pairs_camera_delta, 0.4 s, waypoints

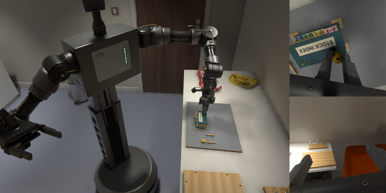R -316 151 628, 93 22 -28, -34 34 -87, 110. L 381 86 1261, 7 80 60, 65 -49 59, 21. Base. Camera 1778, -7 -80 -60

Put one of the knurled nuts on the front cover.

R: position x=+0 y=+0 z=+0 | L: position x=+0 y=+6 z=+5 grip=-10 | base forward=+0 left=+0 turn_left=+0.0
